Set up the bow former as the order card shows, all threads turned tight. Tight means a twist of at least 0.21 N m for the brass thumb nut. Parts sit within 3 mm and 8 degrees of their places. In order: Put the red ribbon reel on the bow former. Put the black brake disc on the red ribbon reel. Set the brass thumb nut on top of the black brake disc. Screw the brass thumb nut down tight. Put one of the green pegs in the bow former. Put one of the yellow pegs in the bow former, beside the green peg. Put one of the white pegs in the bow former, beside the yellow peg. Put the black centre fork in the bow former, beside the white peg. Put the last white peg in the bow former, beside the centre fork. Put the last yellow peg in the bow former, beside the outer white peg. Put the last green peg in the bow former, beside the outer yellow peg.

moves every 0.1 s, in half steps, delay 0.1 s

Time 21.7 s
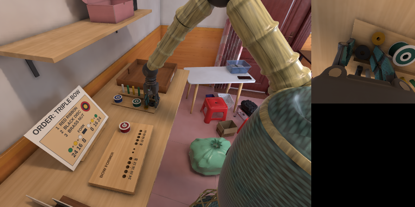C540 R488654444500600500405500533054e549505397

R500500500500500500460
hold
hold
R502502499499500498460
R500500500500500500490
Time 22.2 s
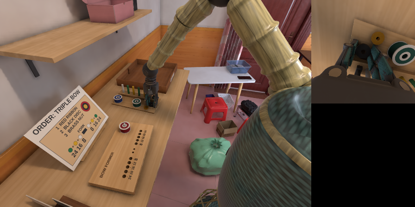C540 R488654444500600500405500533039e550504397

R500500500500500500490
R500500500500500500490
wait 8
R498478497
R495458492500498500500
R485444474500494500500
R474442455500494500500
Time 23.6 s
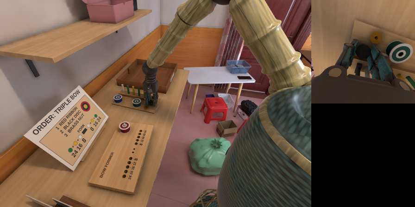C540 R488650444500600500405500532038e551502395

R460452433500494500500e502478451
R449466416500492500500e502486466
R447478410500492500500e503492482
R449482406499492498500e503494491
R450482404497492499500e502496496
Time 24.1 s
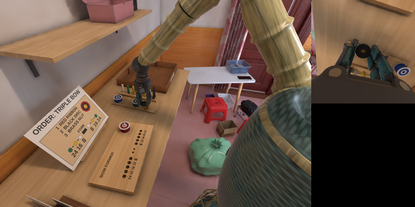C540 R477638425500600501403499525038e553497385

R450480404498490501500e502498499
R448482405498490501500e496502498
R446484409498492501500e493510507
R450488418500494500500e490514518
R456492431500494500500e487514513
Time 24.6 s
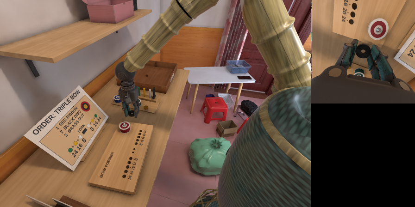C540 R461633397500600501401500517038e551498384

R469498451498496501500e488514515
R482504469e492514522
R491508487e495510518
R498508497e495506508
R500506500
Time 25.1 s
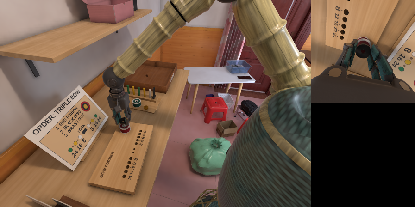C540 R455634387500600500401500515038e548501387

R502504499
R500504500
hold
hold
hold
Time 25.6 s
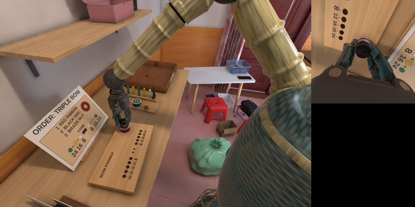C540 R455635387500600500401500515038e548501387

R503500501
R503504501
R501506502
R500508500
R500508500
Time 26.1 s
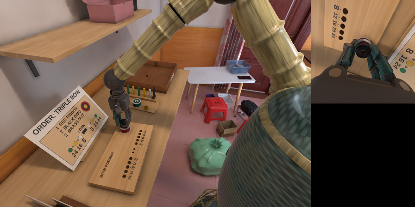C540 R455636388500600500401500515038e548502387

R500510500
R500510500
R500510500
R502508499
R502508499
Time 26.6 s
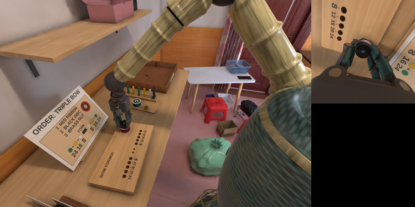C540 R455638388500600500401500515038e546503387

R500508500
R499510498
R499510498
R500508500
R500508500
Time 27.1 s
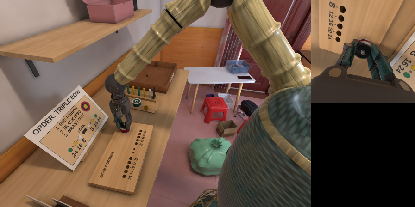C540 R455641387500600500401500515038e545504387

hold
R500500500
hold
hold
hold
hold
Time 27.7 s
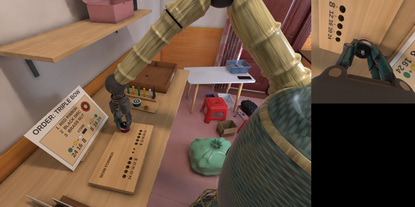C540 R455641388500600500401500515038e545504387

hold
R500500500500500500512
hold
hold
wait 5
R501484502500498500500
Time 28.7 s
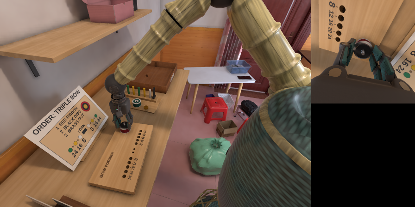C540 R455641388500600500401500515051e545504387

R504470507500496500500
R512468523500492500500
R524478544500488500491
R534490571500484500500
R542498587500480500500e544500572
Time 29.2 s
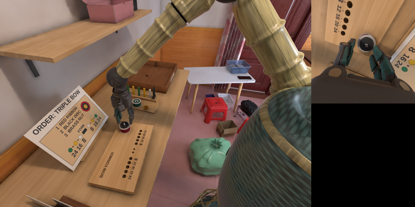C540 R458635393500600500400500509051e550501391

R549504595500478500500e546504580
R550506596500478500500e547506577
R549508595500478500500e546510572
R549514595501478497500e544516569
R543522586502480499500e537520562
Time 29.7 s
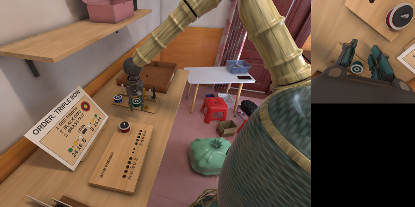C540 R471636418499600500401499488042e563502411

R535526577500482500500e530520554
R524530551500488500500e513520539
R514528529502494499500
R506522510
R501512502
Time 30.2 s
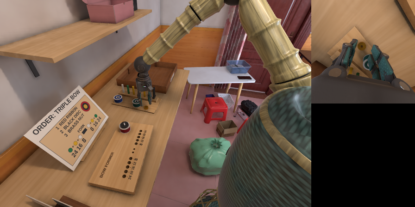C540 R479644436500600500403500475042e569508424

R500506500
R500504500
R499502498
hold
hold
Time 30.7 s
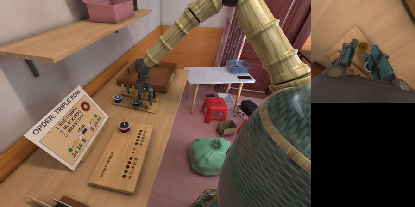C540 R480645436500600500403500475042e569508424

hold
R500508500
R500516500
R500524500
R500528500
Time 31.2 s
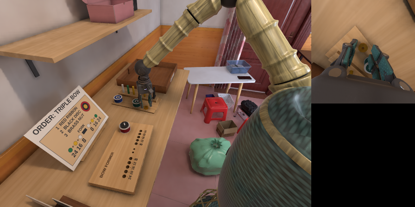C540 R479648436500600500403500475042e567509425

R499528498
R499524498
R500516500
R502508499
hold
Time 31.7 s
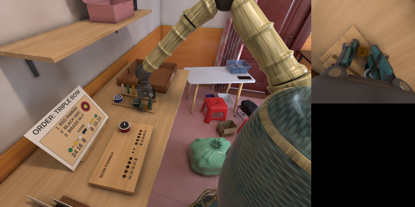C540 R479654436500600500403500475042e564512425

R500500500
R498500501500500500460
R500500500
hold
hold
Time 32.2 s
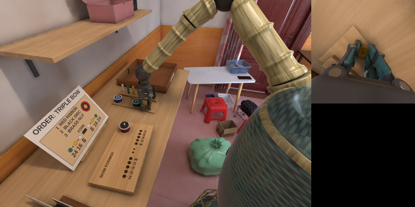C540 R479654436500600500403500475025e564512425

hold
hold
R498482497500494500500e514496507
R495464489500488500500
R486454471500480500500
R475454450500470500500
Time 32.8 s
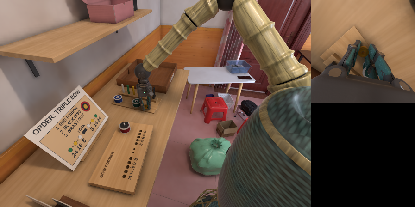C540 R479651435500600500404500471024e566511425

R469460437500466500500
R467466431498464501500
R465472427498464501500e487502491
R462476427500464500500e482506490
R461480428500464500500
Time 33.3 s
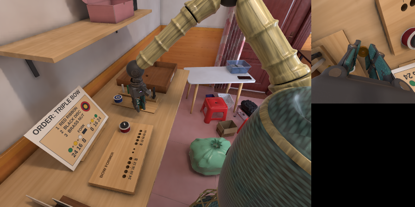C540 R470640416499600500420500440024e564508420

R460482426498464501500
R462482427497464499500
R463480428500466500500
R466480432500468500500e476508485
R472482437500472500500e480510491
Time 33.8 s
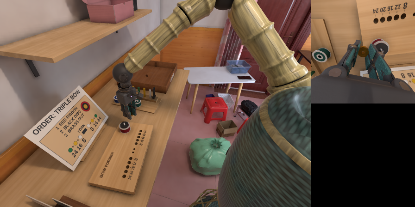C540 R460635398500600500442500418024e558509416

R479490456498482501500e483508492
R485498474498492501500
R494504487
R500508496
R500506500
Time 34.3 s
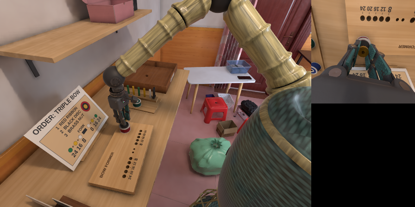C540 R455633388500600500455500411024e553511413

R500504500
R500504500500498500500
hold
hold
hold
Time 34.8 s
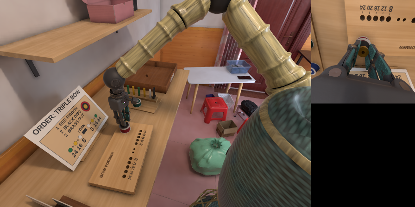C540 R455634388500600500456500410024e553512413

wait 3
R502502499
R499506498
R499506498500512500500
R500506500500534500500
R502504499502558499500e492480462
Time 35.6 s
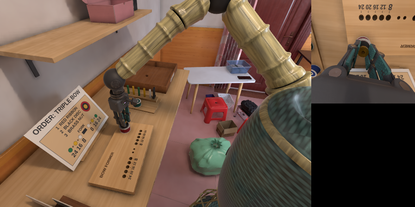C540 R455636388500600499445499416024e552511411

R500502500502582499500
R500502500500594500500
R500502500501596502500e487472428
R500502500500596500500
R500502500500592500500
